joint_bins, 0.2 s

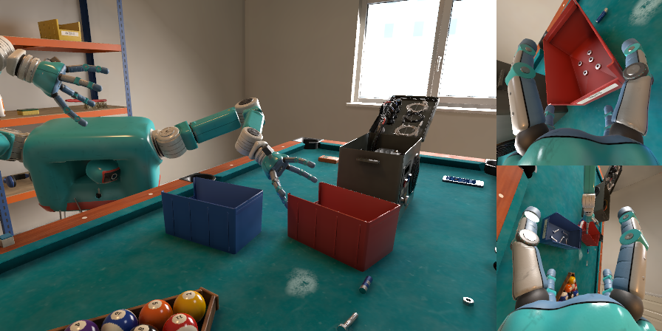R joints 112 24 -31 65 -65 77 -136, 448 116 375, -19 87 -45, 88 36 31, 126, tips 0 -73 123, 72 0 123, 0 72 123, -72 0 123. L joints 77 116 -73 114 -138 52 -6, 511 636 130, 70 54 -46, 61 -80 -1, 126, tips 0 76 121, 76 0 121, 0 -76 122, -76 0 121. Torso joints 212. Camera 1338 349 433, -95 17 -27, 17 99 0

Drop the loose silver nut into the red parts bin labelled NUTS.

128 128 128 128 128 128 128 255 128 128 128 128 128 128 128 128 128 128 128 128 131 134 135 113 174 114 80 255 128 138 120 139 128 120 128 117 120 117 128 120 128
